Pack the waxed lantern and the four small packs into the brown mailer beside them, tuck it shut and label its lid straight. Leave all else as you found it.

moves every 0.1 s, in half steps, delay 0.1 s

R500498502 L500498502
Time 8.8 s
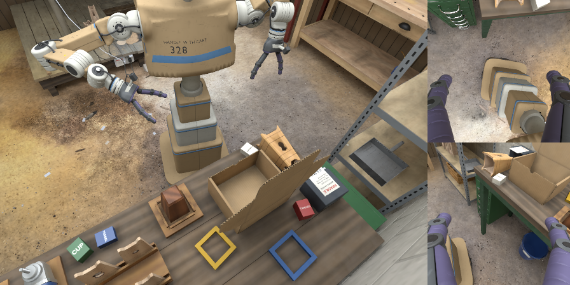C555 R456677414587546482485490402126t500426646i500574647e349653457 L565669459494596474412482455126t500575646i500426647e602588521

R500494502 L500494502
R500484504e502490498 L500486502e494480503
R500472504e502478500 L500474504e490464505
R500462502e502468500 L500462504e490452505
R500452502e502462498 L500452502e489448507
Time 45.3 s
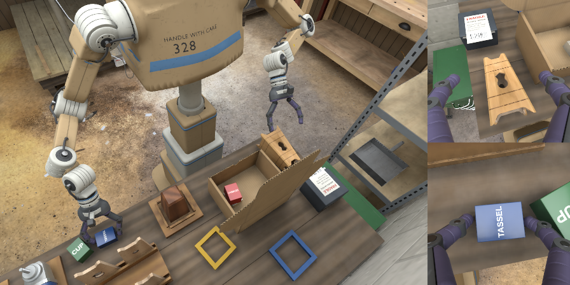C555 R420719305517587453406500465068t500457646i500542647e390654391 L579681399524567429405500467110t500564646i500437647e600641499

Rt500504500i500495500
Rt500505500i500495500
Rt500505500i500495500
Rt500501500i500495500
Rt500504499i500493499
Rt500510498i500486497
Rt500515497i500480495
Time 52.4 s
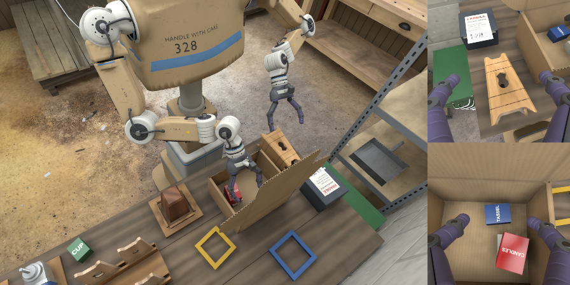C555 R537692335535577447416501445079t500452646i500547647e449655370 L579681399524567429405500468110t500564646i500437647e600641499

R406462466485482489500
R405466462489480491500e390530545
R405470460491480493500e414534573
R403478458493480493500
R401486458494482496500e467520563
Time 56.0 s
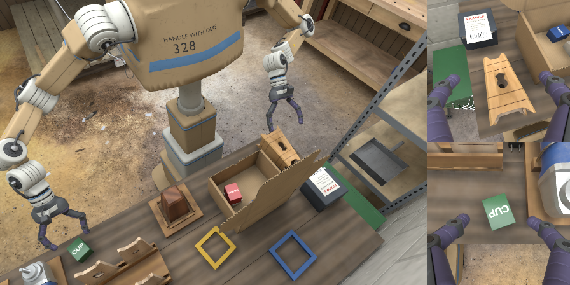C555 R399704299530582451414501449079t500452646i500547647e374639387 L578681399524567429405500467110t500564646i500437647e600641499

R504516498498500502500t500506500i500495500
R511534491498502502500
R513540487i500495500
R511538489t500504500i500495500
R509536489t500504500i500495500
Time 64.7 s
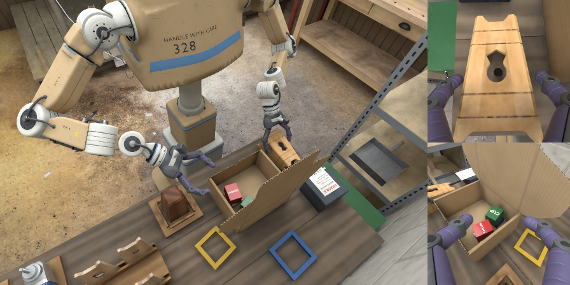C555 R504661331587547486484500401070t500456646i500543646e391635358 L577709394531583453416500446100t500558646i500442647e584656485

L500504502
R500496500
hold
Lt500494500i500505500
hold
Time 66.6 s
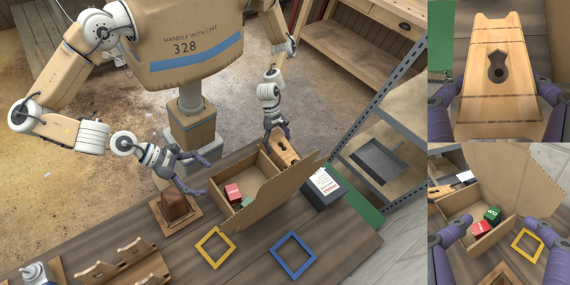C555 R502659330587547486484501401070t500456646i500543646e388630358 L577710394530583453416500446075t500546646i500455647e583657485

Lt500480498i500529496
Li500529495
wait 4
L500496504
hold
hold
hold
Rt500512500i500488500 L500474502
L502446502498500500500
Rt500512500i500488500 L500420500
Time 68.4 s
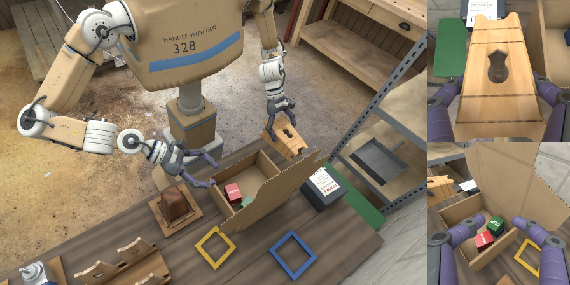C555 R510654332591540487485501401034t500474646i500525646e392634357 L575682390533580450417499444075t500546646i500455647e573662481

R582448525496498478500t500502500i500497500 L450454426493500493500
R582448525496498476500t500505499i500492498 L440468419489502493500
R584448525496496476500t500497502i500505502 L435478416485504491500
R584448525496496476500t500497501e578530502 L430488420481506490500e524438410
R582450527496498478500t500496501e578524506 L437506431483506491500e515440421
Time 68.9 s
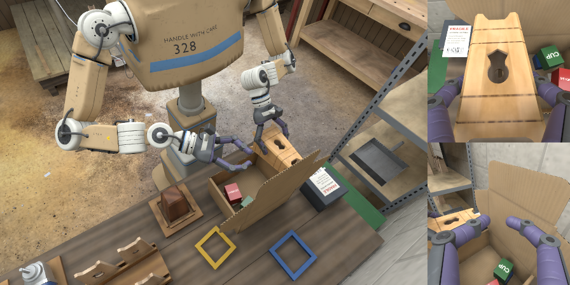C555 R533641337597520488488500401023t500479646i500519645e411645357 L560673368538572443416501445075t500546646i500455647e576653455

R584448527496498476500 L445524439488504495500e489456433
R584448523496498476500 L460548455502500504500e459492461
R585448517496498476500 L473570466511496511500e437522483
R575452490498498478500 L488588477519492516500e428536500
R559460461497498482500 L499594486521492516500
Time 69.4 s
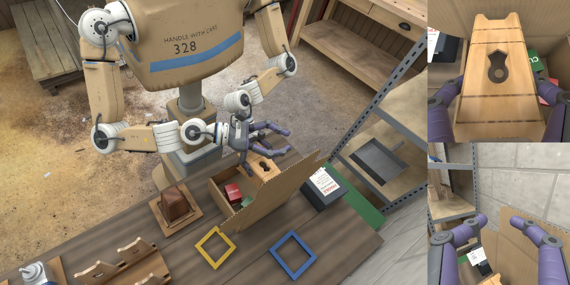C555 R555627342600498491491500400030t500476646i500523647e433650359 L549686353539573443417500444075t500546646i500455647e570646440

R534474431499500488500 L500592494517494513500
R509488412 L500584498513496511500
R494494421 L502562502507498507500
R493496443 L500540504
R496496470 L500522506500500502500
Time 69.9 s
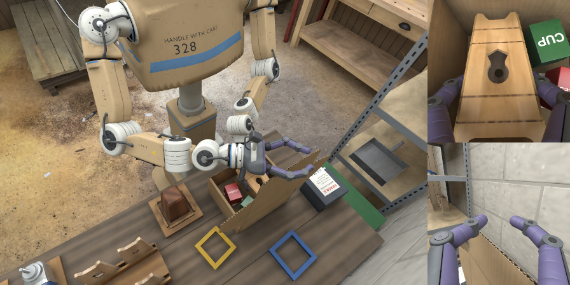C555 R561623323599491491491500400030t500476646i500523647e442644354 L550707351534583455420501440075t500546646i500455647e557651440

R499496492
hold
hold
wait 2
R502498506 L502496502
R505498508
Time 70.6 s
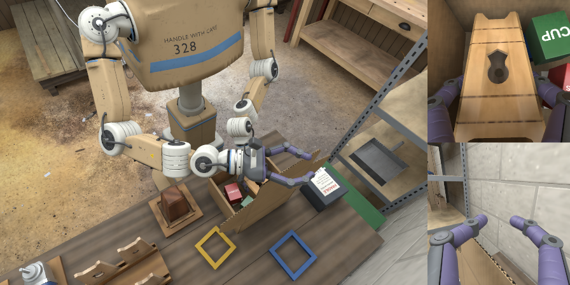C555 R561623320599491491491500400030t500476646i500523647e443642353 L550709352534583455420500440075t500546646i500455647e556651441

L502496502
hold
hold
R493502511
R486508519498500498500
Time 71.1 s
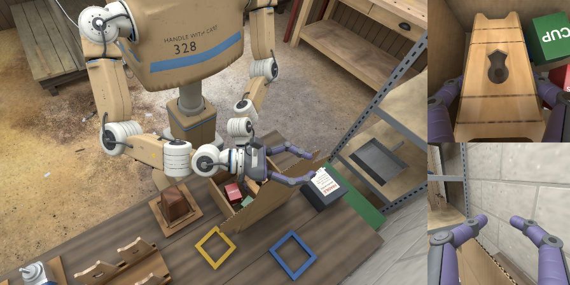C555 R561623321599491491491500400030t500476646i500523647e443642353 L550709351534583455420500440075t500546646i500455647e556651440

R486510523
R486510523
R486512523
R486512523500500498500
R486508525
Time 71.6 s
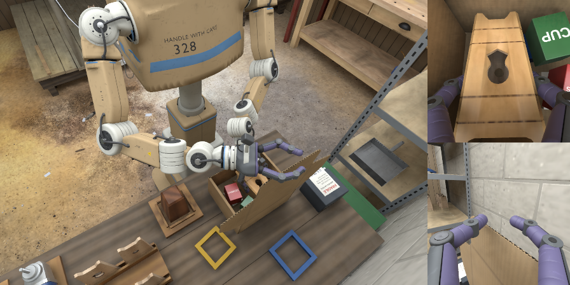C555 R557627326599490491491499400030t500476646i500523647e439646356 L550709351534583455420500440075t500546646i500455647e556651440

R484510527
R484512527e479510508
R484514527
R484516529
R481518531
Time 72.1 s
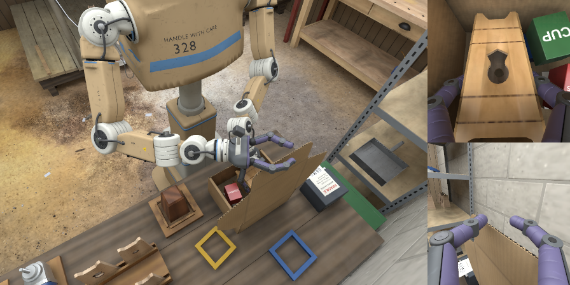C555 R554627331599490491490498400030t500476646i500523647e434649358 L550709352534583455420500440075t500546646i500455647e556651440

R479526532502498496500
R477534536
R479548536504498494500
R481556535
R484562527
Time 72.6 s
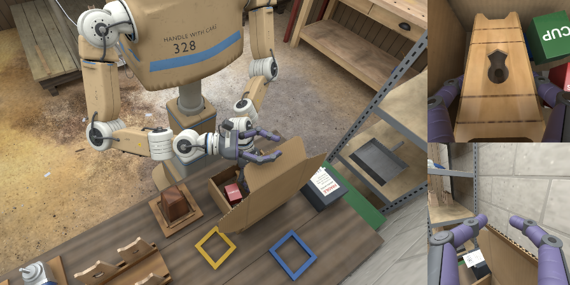C555 R547634341599489491491497400029t500476646i500522647e427654364 L550709351534583455420500440075t500546646i500455647e556651440

R488560521504500494500
R493562515
R497564510502500494500
R500558504i500501500
R502552500500500496500i500501500
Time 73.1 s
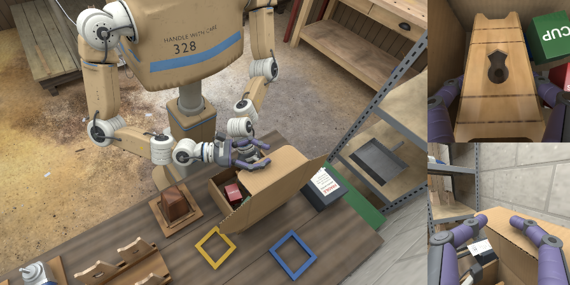C555 R545650344599486491491499400030t500476646i500523647e423659372 L550709351534583455420500440075t500546646i500455647e556651440

R502530500
R502512502
hold
hold
R493478491502498506500t500494500i500508500 Lt500485499i500522498
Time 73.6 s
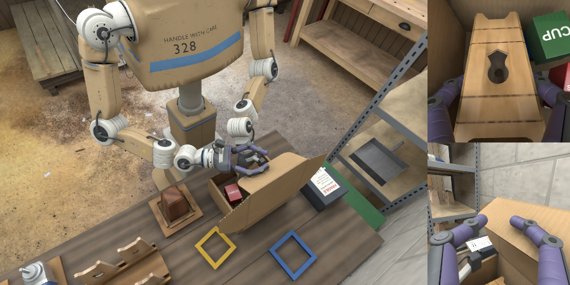C555 R545656344598485491491499400030t500476646i500523647e425660374 L550709351534583455420500440075t500546646i500455647e556651440

R482456478503498510500t500482500i500522500 Lt500495500i500508500
R460444469503500512500t500482500i500526499e461470457 L500494502t500501500i500499500
R441444465503500510500i500524498 L500490502t500503500i500497500
R421452463t500495500i500516498 L500472504492504495500t500505500i500496500
R410468467500498502500i500507499 L502452506485510489500t500507500i500493500
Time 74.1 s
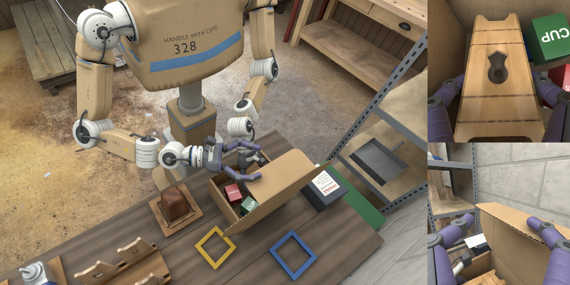C555 R537646337599493491491500400072t500458646i500547646e416654367 L550708351533583455420500440079t500548646i500452647e556651440

R407476462500500504500i500499500 L501436510479514486500t500505500e547500518
R413486457501504508500i500495501 L503430516475516484500i500497500e555494517
R426502448505508516500i500491501 L508432523473516484500
R439518439506512523500i500492501 L518442528473518486500
R453528434508514529500i500494501 L545456536479522490500
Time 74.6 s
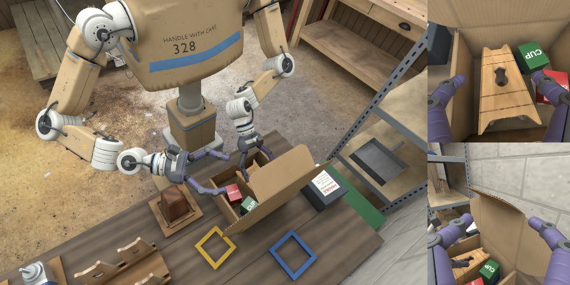C555 R512643323599504487487502401074t500457646i500547646e396644363 L551691354536566434412499452092t500554646i500446647e570649444

R463532435508514531500 L573466544487528493500e598484576
R467534435507516533500 L589472545490532495500e591494612
R467536437507516533500 L597476546492534497500e580490625
R467536439507516533500 L599480546494534498500e573470612
R467536435507516533500 L599482542496532500500e569448592
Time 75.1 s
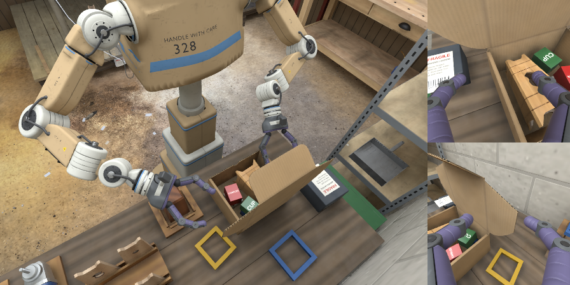C555 R503652306593529476474503403070t500456646i500543647e393634357 L568683363521557420403500474092t500554646i500446647e595644466

R470538429509516535500 L604480533498528500500
R478538426507516533500 L604476523500524500500
R496540421506512525500 L606472509502516502500
R518540425505508516500 L603472496504510502500
R527532436 L603470486504506500500
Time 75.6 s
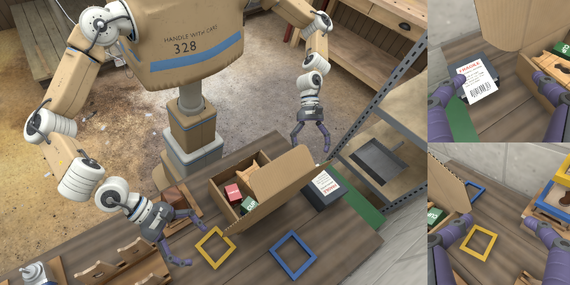C555 R497665284577555468461501408070t500456646i500543647e403629347 L597677369502555417400500497092t500554646i500446647e608630483

R528522454 L600470478
R516508477 L587468463502502500500e508470449
R504500496 L572472452e502472430
L552476452
L534484459
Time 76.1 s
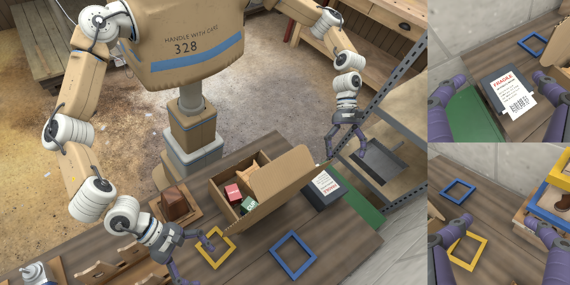C555 R502670275575558467460501409070t500456646i500543647e416627343 L621670360499557418400499501092t500554646i500446647e612621474

L514490477
hold
L500496502
hold
hold
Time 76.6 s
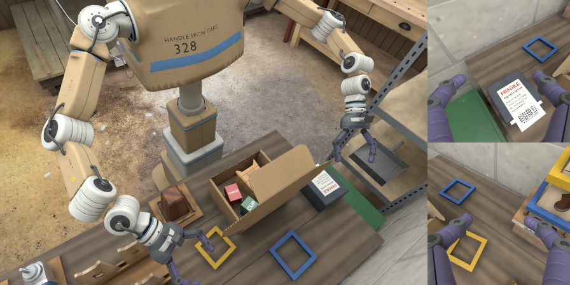C555 R502670275575557467459501409070t500456646i500543647e416627343 L624669355500557418400500500092t500554646i500446647e611620467

hold
hold
L496498504
hold
R498494504
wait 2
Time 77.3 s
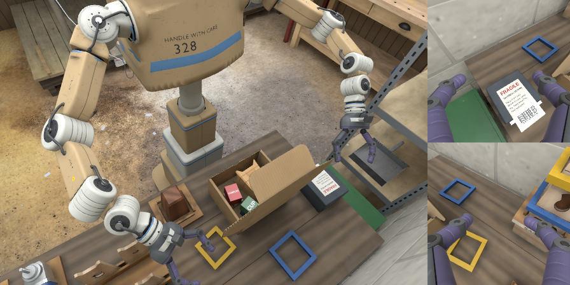C555 R502670275575557467459501409070t500456646i500543647e416627343 L624669355500557418400500500092t500554646i500446647e610620467

R500498502
hold
Le491518491
Le487528487
Le485528487
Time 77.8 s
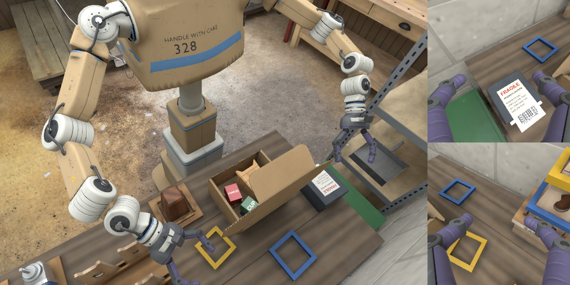C555 R502670275575557467460501409070t500456646i500543647e416627343 L624669355500557418400500500092t500554646i500446647e610621467

Le483526487
R500496504 L498498502t500493500i500505500e483524485
R508496505 L494498496i500511500e486516481
R516496505 L489498489t500495500
R518496505 L487498485t500499500i500505500
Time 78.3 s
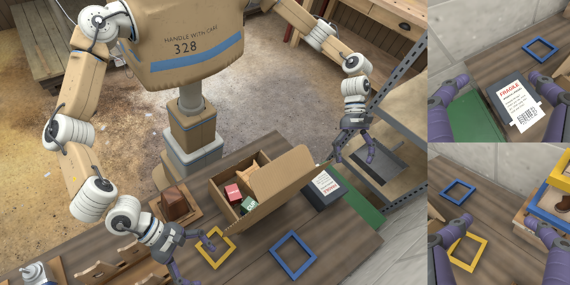C555 R503670275575557467460501409070t500456646i500543647e416627343 L623669354500557418400500500079t500548646i500453647e606628465

R518498505 L489498485i500502500
R520498506498500500500 L487498487t500499500
R519496508 L487496487t500497500i500501500
R519496510 L487496487t500496500
R519496512 L483498487t500496500i500507500
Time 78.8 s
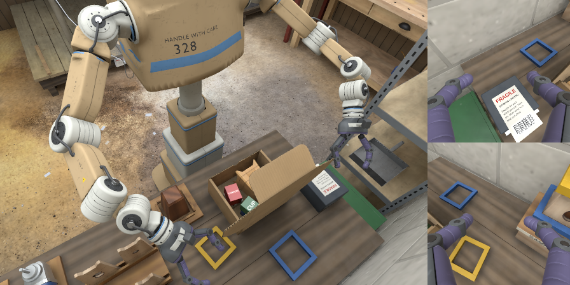C555 R509670276575557467460500409070t500456646i500543647e420628342 L620670349500557418400500500074t500546646i500456647e604629461

R515496517 L479498492500498500500t500498500i500501500
R506496523 L478496498
R498494526500502500500 L477494510500498500500
R490496527500504500500 L478496518500496500500
R488496529500504500500 L480496524500496500500
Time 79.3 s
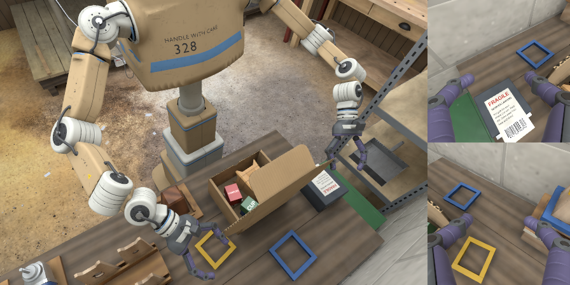C555 R511669280574557466458500409070t500457646i500543647e420630343 L615670348501557418400500498069t500543646i500458647e603630460

R487496533500504500500e475506508 L478496526500496500500
R489496535500504500500 L476496526t500502500
R491496537t500497500 L472496526500498500500t500503500
R494494544t500496500 L464496525t500504500
R500492552t500494500 L456494522t500506500
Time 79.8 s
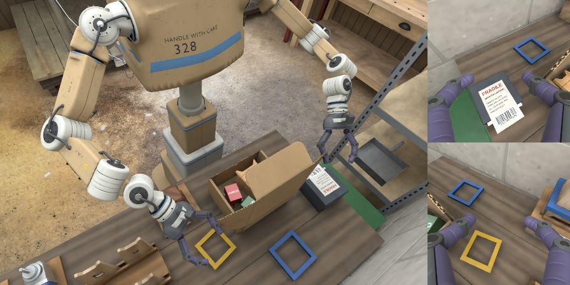C555 R507669288573558463456500410066t500460646i500543647e412632347 L610669355504558418400501495066t500540646i500458647e604634468

R509490559500496498500 L446492518500504502500
R517490560500492500500t500493500 L441492511500506502500t500507500
R527490556500488500500 L438490501500510500500
R536490553500482500500 L438490493500516500500
R537492541502474500500 L447490484500526500500
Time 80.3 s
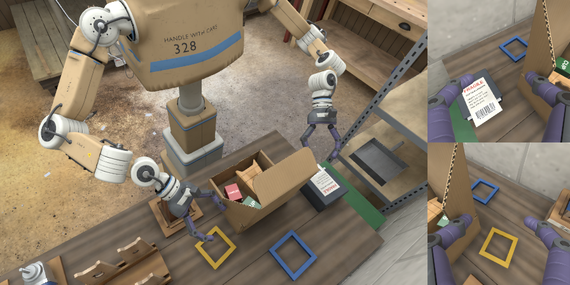C555 R511668303576557469462499407072t500455646i500543647e408635349 L595668358499558418400500501071t500545646i500458647e602637470

R534492525502468500500 L459490481500532500500
R533492517500464500500t500499500 L468492477500536500500t500501500
R529492512500462500500 L478494478500538502500
R529492510500462500500 L482494478500538502500
R529494508500462500500t500499500 L482492478500538500500t500501500
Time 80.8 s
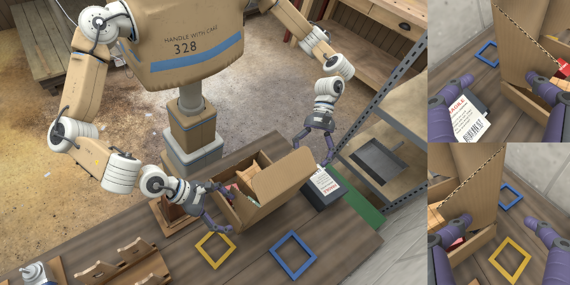C555 R519667308581558490489500401071t500455646i500543647e417631345 L586667352477558422404500528071t500545646i500458647e602633462

R529494508500464500500 L480494476500536500500e495448433
R529494508502464500500 L480494476500536500500
R531494513502464500500 L480494478500536500500
R531496515502464500500t500499500e623410490 L478496480502536502500t500500501
R527500516502472500500e630414505 L477502484502530504500e429416390
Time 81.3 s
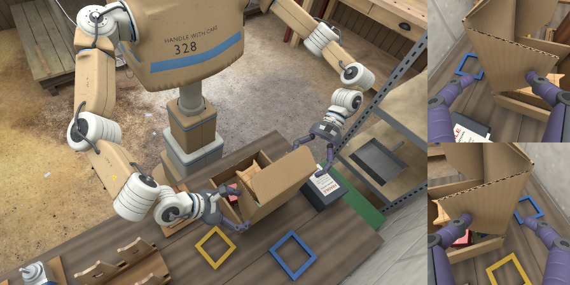C555 R528666311580557519523500403071t500456646i500543647e436620338 L581666345451557434419500559071t500545646i500458647e599620444

R516488499496480500500t500500499e617434520 L491490485498520500500e421436409
R512486499494482502500t500501500 L499484488496516496500
R505496518492484499500e516494505 L484492503495516494500e479496482
R492512546489486493500e445522483 L464508525491516491500t500499500e532510527
R483516555481492488500 L457516537483510489500t500499499e561540561
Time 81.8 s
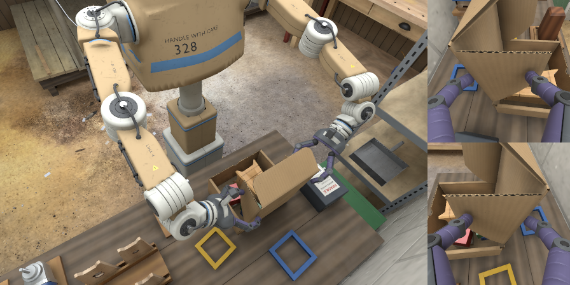C555 R533666313574557536545497411070t500456646i500543647e457606340 L577666342438557446436503576071t500545647i500458647e586607427

R478510552475496484500 L460512543477506484500e561570585
R472510548471500482500e395582511 L466510547473502482500e550586594
R474516546471500482500 L470514546471500482500
R476524542472500480500t500501500 L472522542469500481500
R479530538472500478500i500498499 L473530538467500481500
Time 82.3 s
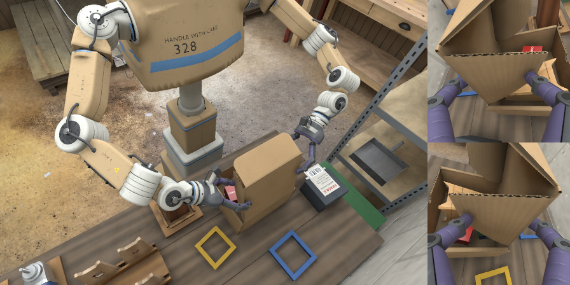C555 R527671324581553524545469416071t500456646i500544647e427624340 L568671351445553435441530575072t500544646i500456647e601624450

R479536536470500477500t500502500i500497499 L475536534467500481500t500499500
R481538533470500479500t500506500i500491500 L477538532467502481500t500497500i500504500
R484540529472500480500i500491500 L482540529467502481500t500494500i500509499
R484542525472500480500i500492500 L484542525469500483500t500491500i500513499
R486542523474500480500t500502500i500495500 L486540521471500484500t500495500i500510500
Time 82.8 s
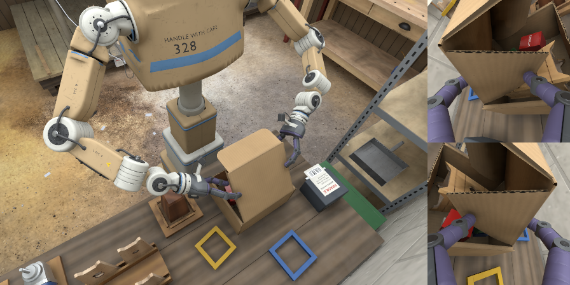C555 R522680332590542511536439429064t500460646i500541647e411636349 L563680359454542422450560562067t500541646i500457646e601638468

R491528515483500487500t500501500i500498500 L491528515481500488500t500495500i500508500
Rt500499500i500499500 Lt500498500i500505500
Rt500502500i500497500 L498502502t500499500i500503500
R502500504500500500500t500501500i500498500 Li500502500
R502498504 Lt500501500
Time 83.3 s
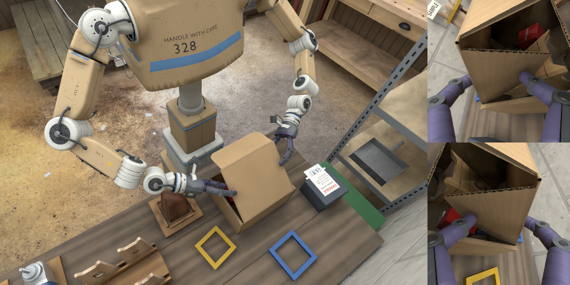C555 R520685334593536507532430436062t500461646i500540647e408640354 L562685361456536418454570555060t500537646i500461647e598643473

R500498504 Li500501500
R483492493t500499500i500499500 L500498504504506496500t500502500i500501500
R464486479t500497500i500503500 L503498506511516491500t500505500i500497500
R451470482506498504500t500494500i500505500 L507496507517522487500t500508500i500496500
R446452494513496509500i500505500 L507496509519522486500t500507500i500497500
R456436516519494516500t500496500 L507498507514522481500t500505500i500499500
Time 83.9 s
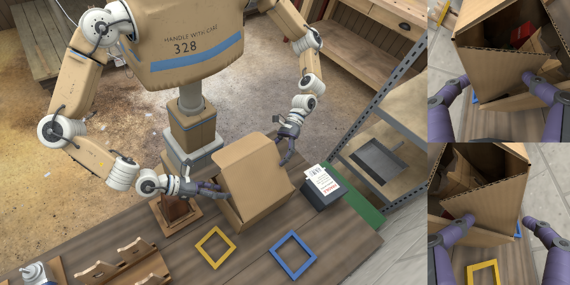C555 R516684331593536507532430436065t500459646i500541647e403637353 L563685362452542423462569561067t500540646i500457647e600639469

R473430536524492520500 L507500507506520480500t500503500
R486428549526490522500 L506502502492512481500
R494428554526490522500 L504506500479506482500t500498500i500504500
R519446558519494518500t500501500e526476474 L504510498475502484500t500494500i500510500
R551468560511496511500 L504512496475500486500t500492500i500516499
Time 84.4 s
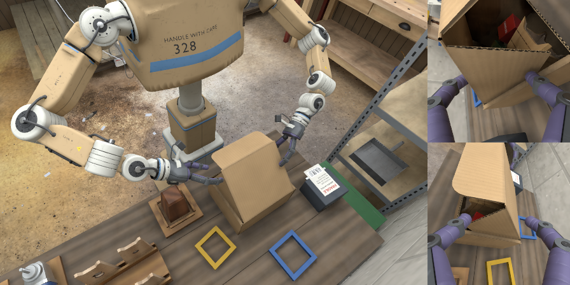C555 R507666339584549522547453426074t500454646i500544647e398625348 L565686363450552431485573566075t500544646i500452647e603634465

R571488558506496504500 L504510498483498491500t500498500i500511499
R574500550504498504500 Lt500497500i500510499
R556516531508500505500 L502504502496498500500i500507500
R530528504511500507500 Lt500501501i500505500
R515534493511500507500 Lt500503501i500504500
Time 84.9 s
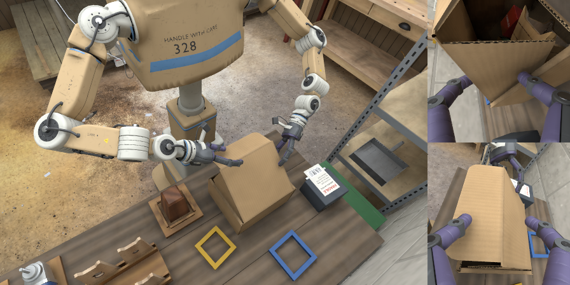C555 R522664352580553527551462423073t500455646i500544647e412628344 L565687362453546425490582557058t500534645i500459646e602637468

R507534491507500507500 Lt500504501i500503500
R505532490 Li500502500
R507530491498500500500 Lt500502501i500504500
R507528489494502498500
R509528487494502496500 L498500502t500512500i500496500
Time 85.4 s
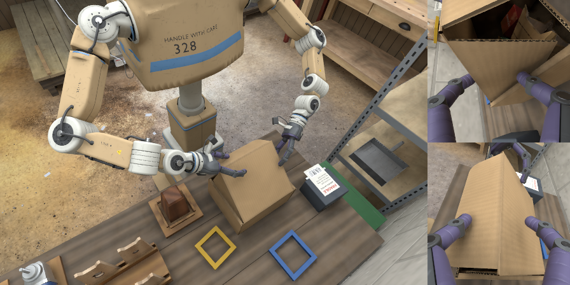C555 R526673349578554531553469421073t500455646i500544647e419631344 L566687362453546425490582556056t500533646i500461647e601637468

R509526487
R507524489500500500500
R507522491 Lt500514501i500496500
R507520491502502502500 Lt500515501
R505518492504502504500 Lt500517501
